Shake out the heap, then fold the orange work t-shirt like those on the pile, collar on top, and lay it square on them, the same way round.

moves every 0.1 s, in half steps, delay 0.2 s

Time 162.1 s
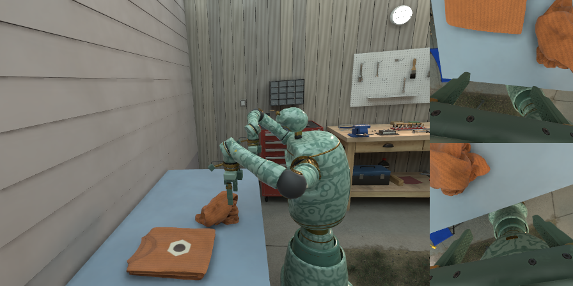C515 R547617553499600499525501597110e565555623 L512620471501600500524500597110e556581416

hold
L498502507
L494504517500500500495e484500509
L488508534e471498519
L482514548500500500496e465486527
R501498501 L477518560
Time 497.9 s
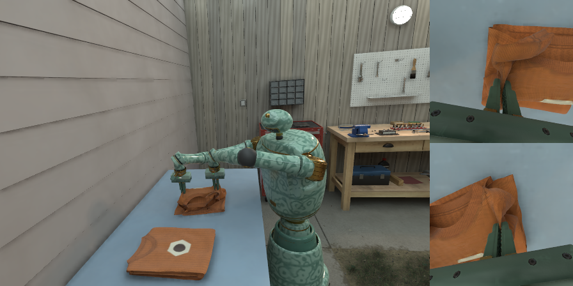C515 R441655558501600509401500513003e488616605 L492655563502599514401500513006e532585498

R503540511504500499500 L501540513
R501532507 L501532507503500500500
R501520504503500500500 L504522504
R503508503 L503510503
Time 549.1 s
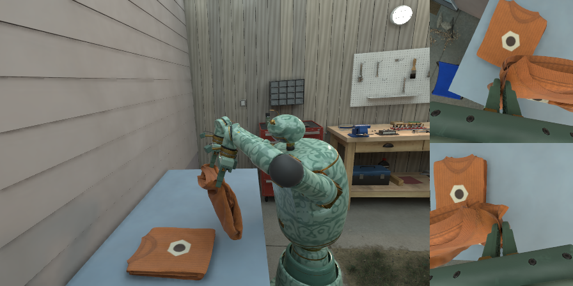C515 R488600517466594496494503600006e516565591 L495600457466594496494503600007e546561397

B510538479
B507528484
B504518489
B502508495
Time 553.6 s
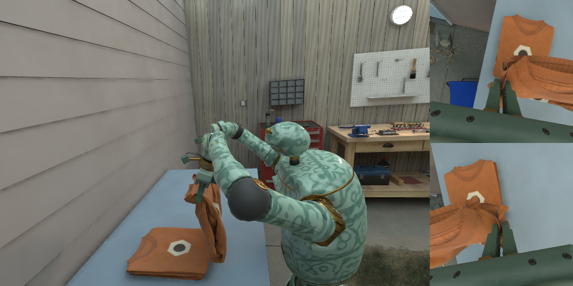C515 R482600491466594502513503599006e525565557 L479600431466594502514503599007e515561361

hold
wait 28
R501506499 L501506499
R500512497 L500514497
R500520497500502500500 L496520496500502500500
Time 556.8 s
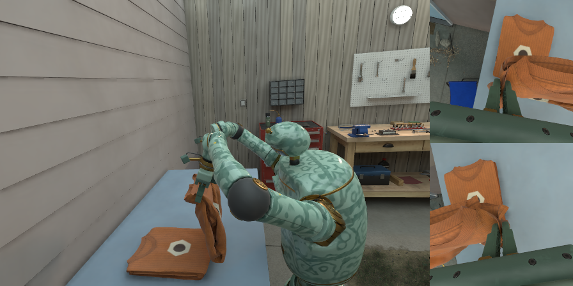C515 R483600491466594502513503599006e525565557 L479600431466594502514503599007e515561361

R499526496 L492526494
R499530496500504500500 L489530494500502500500
R494532497 L485532495500502500500
R484528498 L479528498
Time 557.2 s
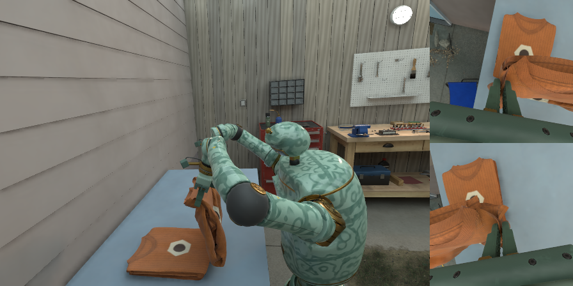C515 R482604491466594502514503599006e523567557 L478604431466594503515503599007e514564360

R473526501 L472526502
R467524503 L467524503
R463522505 L466522502
R465520503 L466520502
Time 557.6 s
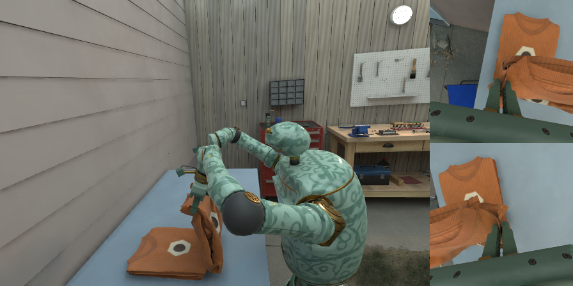C515 R478611490466594503516503599006e520571556 L473611430466594503515502599007e511569359

R466522502501500501500 L466520502
R466522502 L466520502
R469520502 L469520502
R472516502e487526495 L472518502
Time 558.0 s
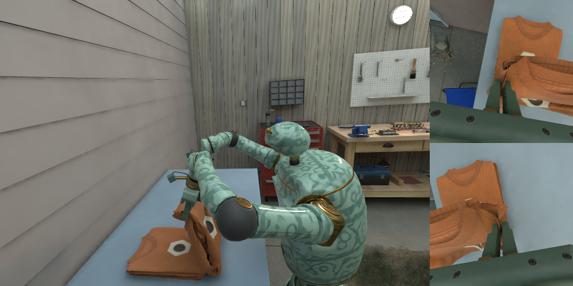C515 R469617491466594503516502599006e516577554 L464617431466594503515502599007e507575362

R474514502 L473514501
R480510502 L480510499
R487506501 L487506501
R496502501 L496502501
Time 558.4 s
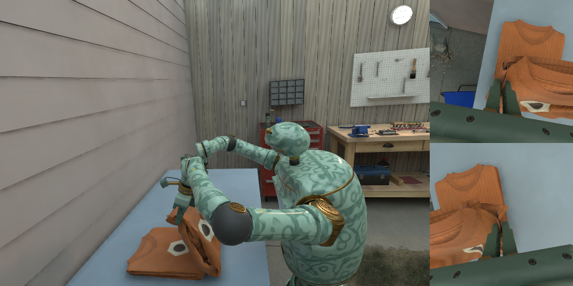C515 R463621491466594503516502599006e514581553 L458621431466594503515502599007e505578363

hold
hold
hold
hold
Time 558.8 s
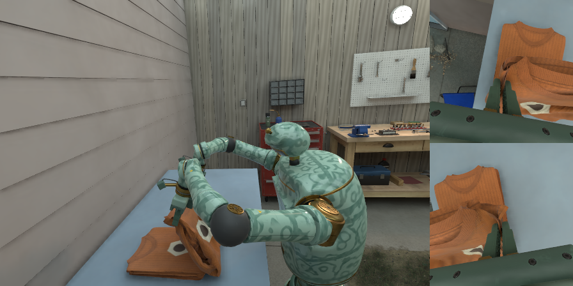C515 R462622492466594503516502599006e514582553 L456622432466594503515502599007e504579364

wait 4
R497498500 L497498500
R492498500 L493498501
R487500501 L487500501
R483500502 L482498501
R479498501 L479498501
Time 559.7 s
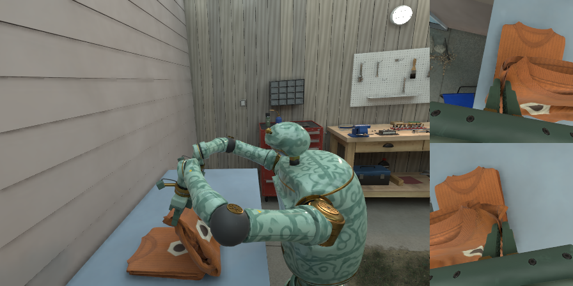C515 R460622492466594504516502599006e513582552 L454622432466594503515502599007e504579365

R476498501 L476498501
R474498502 L474498502
R474498502 L474498502
R477498502 L477498502
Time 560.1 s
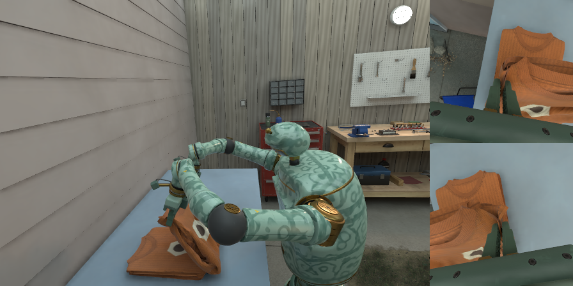C515 R455622492466594504516502599006e512583550 L449622432466594503516502599007e503580366

R482498501 L482498501
R487498501 L487498501
R490498501 L492498500
hold
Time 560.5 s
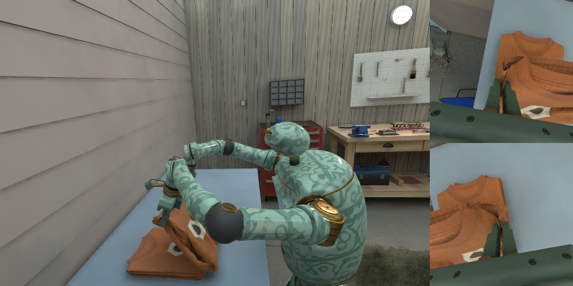C515 R450622492466594503516502599006e510584548 L444622432466594503516502599007e501581369

L500498500
hold
hold
R501498501
hold
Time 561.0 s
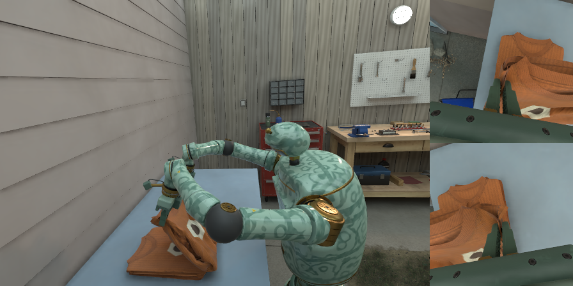C515 R449622492466594503516502599006e510585547 L443622433466594503515502599007e501581370

hold
hold
R503498500
hold
R501498501
R501498501
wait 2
R496500501 L494500500
R489504503499500501500 L489504500
R480508502 L482508501499502501500
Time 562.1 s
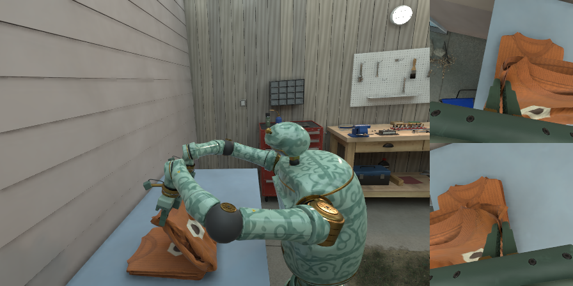C515 R449622493466594503516502599006e510585547 L443622433466594503515502599007e501581370

R474512502 L474512502
R472516502 L472518502
R472522502 L470524501
R472526502 L472526502
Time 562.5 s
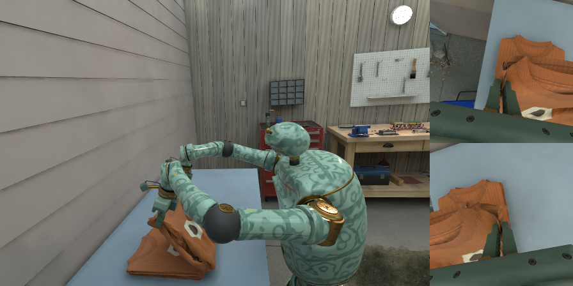C515 R445624493466594503516503599006e509587546 L439624433466594503516503599007e499583372

R470528501501498501500 L473528501
R473530501 L473530501
R473530501 L473530501
R474530502 L473530501
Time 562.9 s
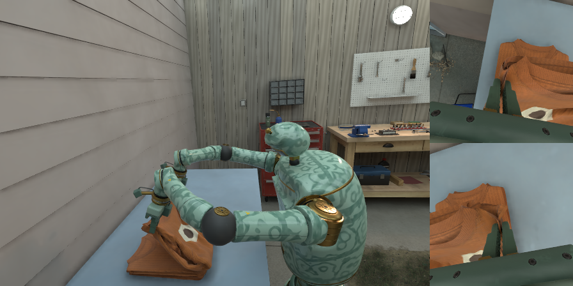C515 R438630493466594503516503599006e507591543 L433630433466594503516503599007e497588376

R474530502 L476530501
R476530501 L476530501
R477530502 L477532502
R480528502 L480528502
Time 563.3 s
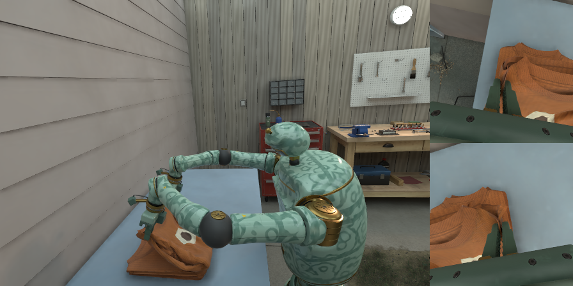C515 R431638494466594503515502599006e504597538 L426638434466594503516503599007e495594380

R484526501 L483524500
R489518500 L489518500
R493512501 L493512501
R497506500 L497504500
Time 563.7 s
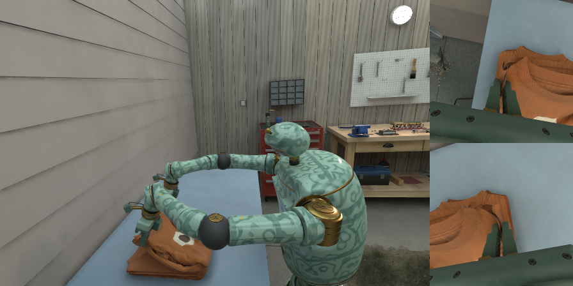C515 R427644494466594503515503599006e503600536 L422644434466594503516503599007e494597383

R500500500 L500500500
hold
hold
hold
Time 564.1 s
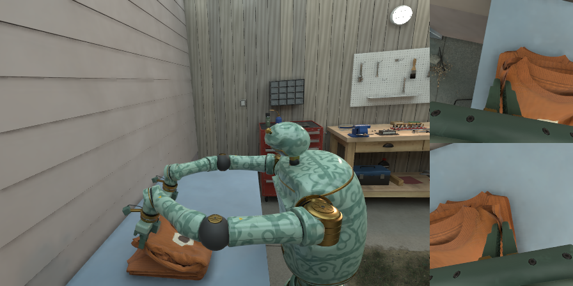C515 R426646494466594503515503599006e503601535 L420646434465594503516503599007e494598384

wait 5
R500502500 L500502500
R497506500 L497506500
R492512500 L493512501
R490516501 L490518501501500499500
R489520500500502500500 L489522500500500497500
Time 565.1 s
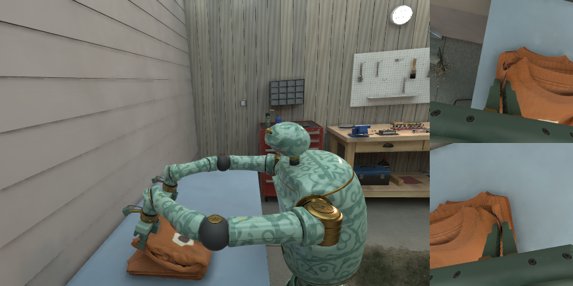C515 R426647494466594503515502599006e503602534 L420646434465594503516503599007e494599385

R489522500 L487522498
R490524498 L489524500
R490524498 L492526500500500500500
R492524500499502499500 L490524498500500497500
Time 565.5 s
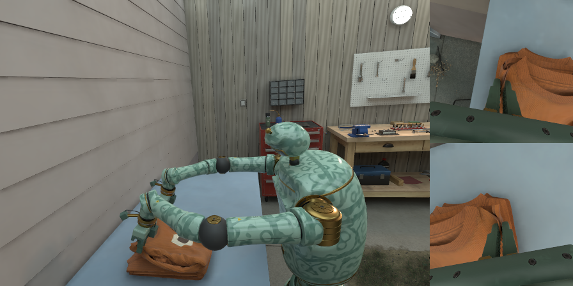C515 R423651494467594503516502599006e502604531 L417651434467594503516502599007e494601388

R494526500 L492526500
R494526500500500497500 L493526501499502499500
R496524498500500497500 L493526498499502499500
R496522498 L496524498500500497500
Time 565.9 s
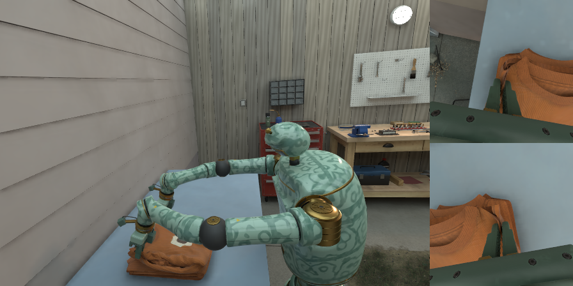C515 R421657494468595503517503598006e502607528 L415658434469595503516502599007e493605392

R496520498 L497520500
R497514500501500499500 L497514500
R500510500500500497500 L499510499500500500500
hold
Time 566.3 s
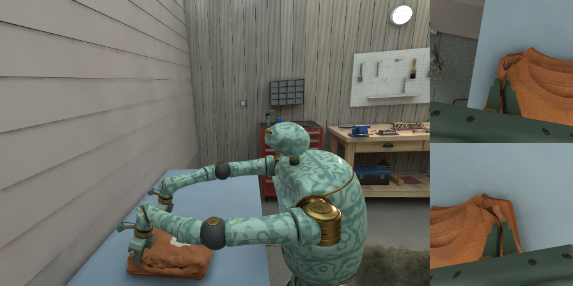C515 R420663494469595503517503598006e502610524 L414663434470595503517502598007e493608396

hold
hold
hold
hold
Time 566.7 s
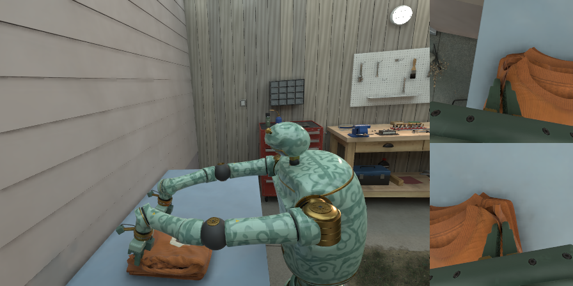C515 R420664494470596503517503598006e502610523 L413664434470595503517502599007e493609397

hold
R501500499
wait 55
R501500507500502500511 L499500493499500499511
R502500514500502500525 L499500487500502497525
R504500516 L499500484
R502498514501500499505 L500498483500500500504
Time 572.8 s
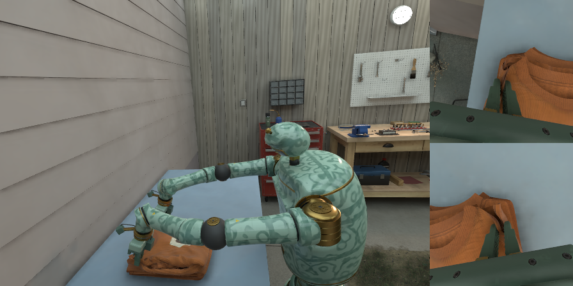C515 R420665494471596503518502598017e502611523 L413665433471596503517502598009e493609397

R504498516 L499498484
R504496516500500500504 L499496484500500500504
R504496516 L500496486
R504494516500500500504 L500494486500500500504
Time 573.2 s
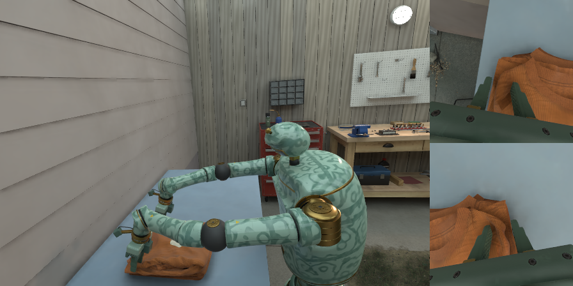C515 R420665498471596504518502598040e502611527 L413665429472596503518502598040e493609395

R502494514 L499492484
R502492514 L499492484
hold
hold
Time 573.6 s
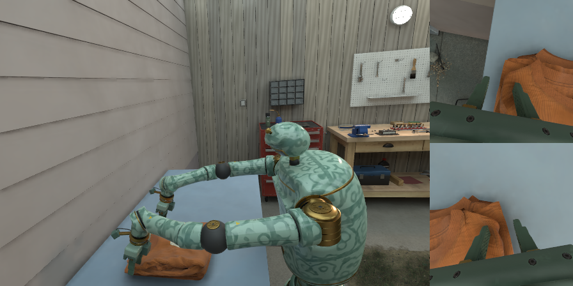C515 R421664501471596503518502598044e502611529 L412664426472596503518502598044e493608393

hold
hold
hold
R506488503 L503486497
R508474506500500500504 L504474493501500501505
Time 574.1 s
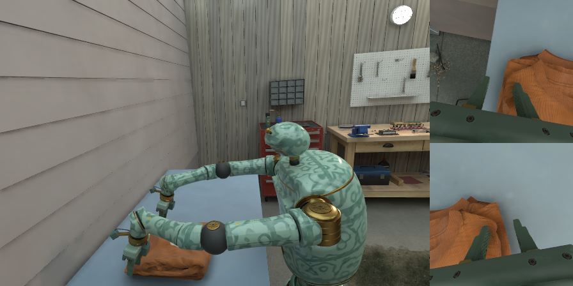C515 R421663502471596503518502598044e503610530 L412663425472596503518502598044e493608392

R513460507 L509458489
R515448508500500500503 L513446490
R520440503500500497500 L519438491499498499500
R526436498499498496500 L524434494500498497505e504460475
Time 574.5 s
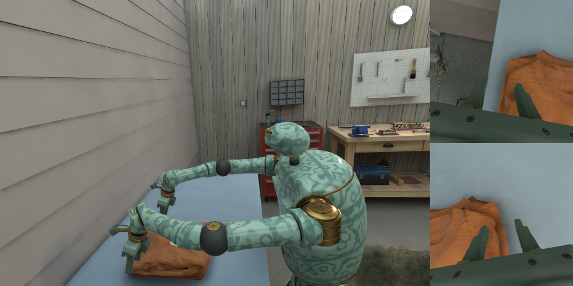C515 R423655503471596503518502598051e503607535 L414655424471596504518501598049e494605387

R530434494500498494500 L530434497500498494500
R534434492500498492505e504456507 L535434500500498492500
R540436490500498489500 L540436504499496490500
R543438487500498489500 L544436508499496490504
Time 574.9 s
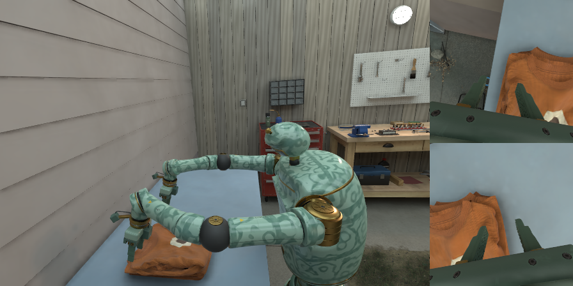C515 R428643502474596503517502599056e504602537 L419643423474596503517501599054e494598383

R549440484499498490500 L548438513500498492500
R550442483499498490503 L550442516500498492500
R549448482500498492500 L550448516499498490500
R546456481500498492500 L546456517500498492500
